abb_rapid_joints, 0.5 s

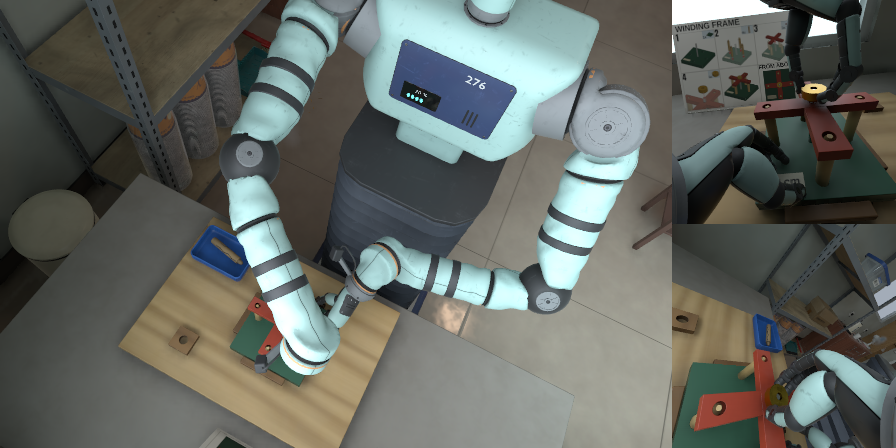R joints 76 15 -86 54 141 -136 -119, 447 -88 144, 0 0 -100, -70 -71 0, 21, tips 11 22 104, 19 56 106, 3 55 105. L joints 35 21 -73 97 17 -75 146, 391 -48 63, 10 -58 -81, -93 -34 13, 18, tips 13 -18 104, 13 -60 105, 5 -37 63. Torso joints 338. Base. Camera 677 43 1041, -45 -14 -88, -46 88 10
T_ROB_R: MoveAbsJ [76.3,14.6,-86.0,54.4,141.3,-135.8,-118.8], vmax, fine, tool0;
T_ROB_R: g_MoveTo 21.1;
T_ROB_R: Set_thumb [10.9,21.8,104.1];
T_ROB_R: Set_index [18.6,55.6,105.5];
T_ROB_R: Set_middle [3.3,55.3,104.8];
T_ROB_L: MoveAbsJ [35.2,21.1,-73.5,97.3,17.2,-75.3,145.8], vmax, fine, tool0;
T_ROB_L: g_MoveTo 17.9;
T_ROB_L: Set_thumb [12.8,-18.1,104.4];
T_ROB_L: Set_index [12.6,-60.5,105.3];
T_ROB_L: Set_middle [5.4,-36.7,62.7];
Set_torso [337.9];
Set_base [0.0,0.0,0.0];

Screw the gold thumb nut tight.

T_ROB_R: MoveAbsJ [71.3,26.2,-80.0,56.0,149.2,-107.2,-85.4], vmax, fine, tool0;
T_ROB_R: g_MoveTo 6.1;
T_ROB_R: Set_thumb [15.4,41.2,98.2];
T_ROB_R: Set_index [17.3,41.5,101.2];
T_ROB_R: Set_middle [3.6,50.5,103.3];
T_ROB_L: MoveAbsJ [35.1,21.1,-73.5,96.9,17.5,-75.1,145.7], vmax, fine, tool0;
T_ROB_L: g_MoveTo 19.8;
T_ROB_L: Set_thumb [13.1,-17.6,104.4];
T_ROB_L: Set_index [10.8,-64.4,105.6];
T_ROB_L: Set_middle [5.3,-36.7,62.8];
Set_base [0.0,0.1,0.0];
